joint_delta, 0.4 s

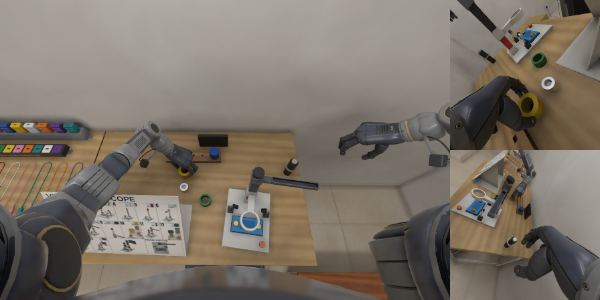R joints 87 70 -91 78 108 -78 -83, 401 -409 302, 0 0 -100, 37 93 0, 49, tips 15 15 125, 24 79 125, 7 79 126, -10 41 66, -21 39 60. L joints 26 42 -66 27 84 -73 -123, 460 176 47, 1 0 -100, 34 94 0, 51, tips 16 -13 124, 24 -79 125, 6 -79 125, -10 -40 58, -21 -40 53. Torso joints 830. Base. Head 0 60. Camera 100 -1 854, 49 0 -87, 0 -100 0

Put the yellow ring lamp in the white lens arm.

R500500500500500500500499t500500500i499500499m500500500r500500500l500500500 L518497494529490493516486t501478496i499511499m500513497r499499498l500499499 B500500500 E500500
